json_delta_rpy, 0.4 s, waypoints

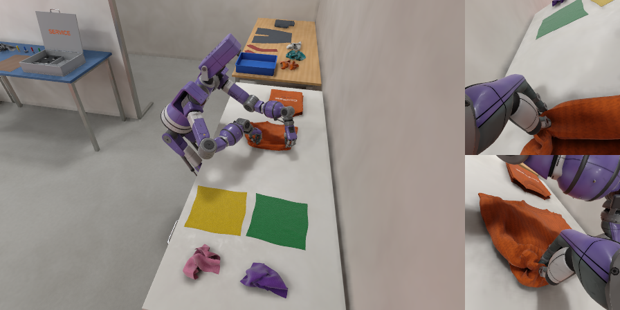R 440 -50 837, 3 4 -100, 59 80 5, 0, tips 12 46 121, 18 59 126, 4 58 125, -13 51 122. L 658 -20 837, -3 5 -100, -59 81 6, 2, tips 15 -32 124, 21 -49 125, 2 -47 126, -13 -47 121. Base. Camera 734 -1456 1956, -23 72 -66, 95 32 2

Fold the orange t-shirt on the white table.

{"right": {"position": {"x": 2.5, "y": -15.4, "z": -9.2}, "rotation": {"roll": 0.5, "pitch": 0.0, "yaw": 1.0}, "thumb": {"thumb_x": 7.7, "thumb_y": 24.5, "thumb_z": -13.6}, "index": {"index_x": 1.8, "index_y": -22.9, "index_z": -10.1}, "middle": {"middle_x": 0.4, "middle_y": -10.0, "middle_z": -5.6}, "ring": {"ring_x": 0.0, "ring_y": -0.4, "ring_z": -0.1}}, "left": {"position": {"x": 2.2, "y": -14.9, "z": -8.6}, "rotation": {"roll": 0.8, "pitch": 0.7, "yaw": -0.5}, "grip": 0.00, "thumb": {"thumb_x": 4.9, "thumb_y": -37.6, "thumb_z": -17.5}, "index": {"index_x": -3.5, "index_y": 22.6, "index_z": -12.3}, "middle": {"middle_x": 3.5, "middle_y": 11.1, "middle_z": -6.4}}, "base": {"forward": 0.0, "left": -0.1, "turn_left": 0.0}}
